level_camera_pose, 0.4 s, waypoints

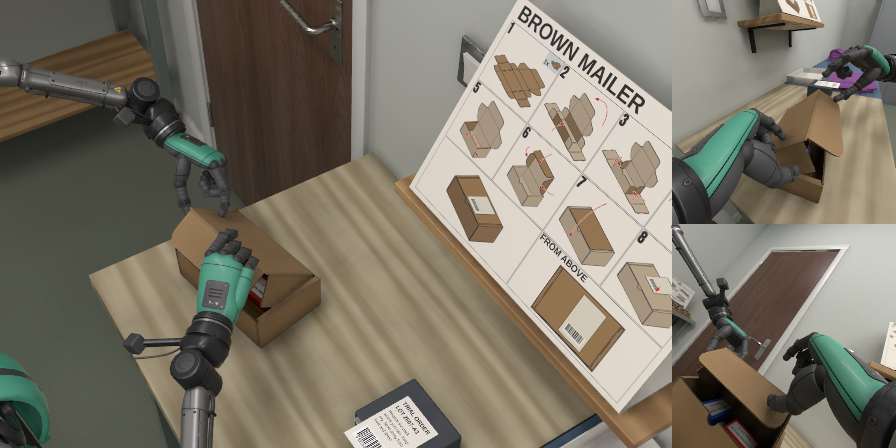R -167 1097 914, 18 52 83, 10 -85 51, 40, tips 15 9 124, 15 84 126, 6 43 74, -10 41 66, -21 39 60. L -227 1157 1070, 8 78 -62, -96 23 16, 29, tips 15 -17 124, 15 -77 125, 6 -44 74, -10 -40 67, -22 -39 60. Base. Camera 2083, 0 74 67, 100 1 0
R458774479518552583510415551040t500500500i500500500m500500500r500500500l500500500 L443789518508578438404523516029t500500500i500500500m500500500r500500500l500500500 B500500500

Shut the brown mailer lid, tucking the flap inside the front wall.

R457780482517552583510415551040t501500500i500499500 L443790517508578438404523516028i501503500r500500499 B500501500
